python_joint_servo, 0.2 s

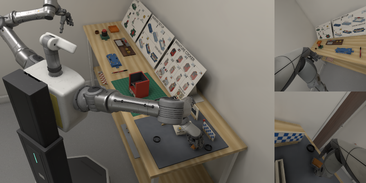R joints 89 105 -118 110 -126 82 -53, 379 -666 35, -3 -18 -98, -10 -98 18, 23, tips 14 24 134, 17 78 136, 7 48 80, -11 44 71. L joints 67 102 -24 136 94 -96 74, 465 379 378, 0 0 -100, -95 -32 0, 104, tips 9 10 133, 25 -112 135, 6 -113 135, -11 -113 131. Torso joints 624. Base. Camera -575 -926 1148, 64 44 -63, 59 -81 3
right.servo_j([1.561, 1.831, -2.064, 1.912, -2.194, 1.430, -0.918])
right.gripper.move(0.023)
right.move_thumb(0.014, 0.024, 0.134)
right.move_index(0.017, 0.078, 0.136)
right.move_middle(0.007, 0.048, 0.080)
right.move_ring(-0.011, 0.044, 0.071)
left.servo_j([1.161, 1.778, -0.424, 2.382, 1.644, -1.676, 1.295])
left.gripper.move(0.104)
left.move_thumb(0.009, 0.010, 0.133)
left.move_index(0.025, -0.112, 0.135)
left.move_middle(0.006, -0.113, 0.135)
left.move_ring(-0.011, -0.113, 0.131)
torso.move(0.624)
base.move(0.000, 0.000, 0.000)

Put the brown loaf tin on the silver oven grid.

right.servo_j([1.615, 1.818, -2.139, 1.907, -2.196, 1.412, -0.898])
right.move_thumb(0.015, 0.024, 0.134)
right.move_ring(-0.011, 0.043, 0.070)
left.servo_j([1.165, 1.776, -0.423, 2.380, 1.646, -1.681, 1.294])
torso.move(0.623)
